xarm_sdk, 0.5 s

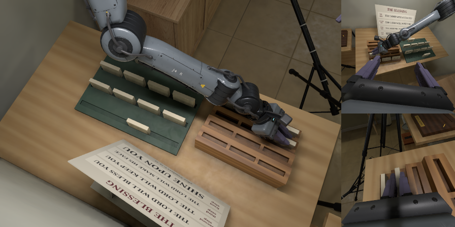R 601 -72 101, 70 24 -67, 34 -94 2, 13. L 438 115 407, -5 -78 -63, -100 2 5, 94. Base. Camera 587 -453 998, -30 19 -94, 66 75 -6
right.set_servo_cartesian([600.9, -71.8, 101.2, 178.3, -47.8, 21.3])
right.set_gripper_position(115)
left.set_servo_cartesian([438.0, 115.1, 407.1, 175.3, -51.1, -87.5])
left.set_gripper_position(850)
base.move(0.0, 0.0, 0.0)

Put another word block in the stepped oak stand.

right.set_servo_cartesian([601.0, -72.8, 101.2, 178.1, -47.8, 21.4])
right.set_gripper_position(286)
left.set_servo_cartesian([438.1, 114.7, 407.1, 175.3, -51.1, -87.5])
base.move(0.1, -0.1, 0.0)
